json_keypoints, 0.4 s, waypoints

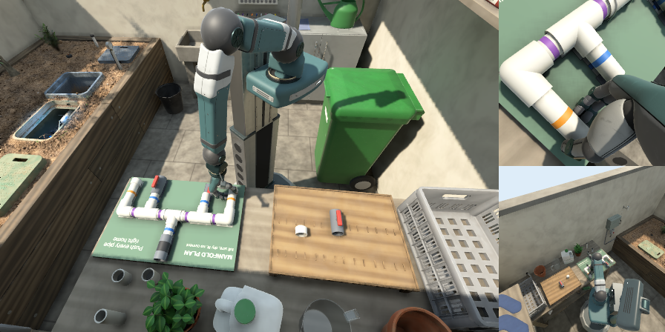R 166 -389 928, 41 44 -80, -54 -58 -60, 37, tips 15 21 124, 24 73 126, 6 72 125. Base. Camera 584 -638 1732, -46 40 -79, 67 74 -2
{"arm": {"points": [116.7, -441.9, 1023.3, 181.5, -372.2, 944.8, 150.3, -405.6, 910.3], "thumb": [14.9, 20.5, 124.4], "index": [23.9, 73.3, 125.6], "middle": [6.3, 72.3, 125.5]}, "base": [0.0, 0.0, 0.000]}

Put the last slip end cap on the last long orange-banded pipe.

{"arm": {"points": [116.2, -442.9, 1025.2, 181.7, -371.9, 947.8, 148.7, -407.6, 911.1], "thumb": [14.9, 18.5, 124.5], "index": [23.9, 75.1, 125.6], "middle": [6.3, 74.8, 125.5]}, "base": [-0.1, 0.0, 0.000]}
